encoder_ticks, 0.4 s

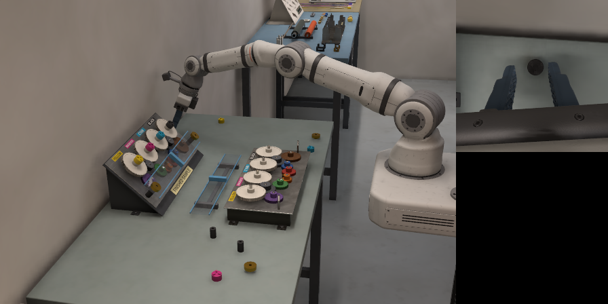R joints 17 69 37 13 53 -34, 870 -201 68, 40 8 -92, 20 -98 0, 36. Torso joints 503. Base. Camera 105 1619 823, 28 -87 -41, -96 -29 -3
2239,2836,2468,2201,2653,1658,36,503,0,0,2048

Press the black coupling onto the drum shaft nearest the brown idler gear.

2244,2859,2458,2225,2627,1632,36,503,0,0,2048
